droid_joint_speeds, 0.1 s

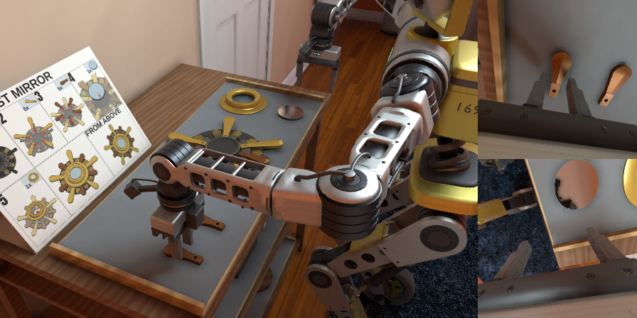R joints 108 52 -107 133 -84 81 -10, 315 -171 875, 0 0 -100, 100 -2 0, 90. L joints 65 84 -70 90 -93 85 5, 386 506 823, 0 0 -100, -1 -100 0, 31. Torso joints 319. Base. Camera 63 972 1457, 32 -73 -60, -91 -41 1

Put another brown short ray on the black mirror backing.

[0.00, 0.00, 0.00, 0.00, 0.00, 0.00, 0.00, 0.18, -0.07, -0.03, -0.04, -0.01, -0.02, -0.11, 0.02, 0.72, 0.000, 0.000, 0.000, 0.00]
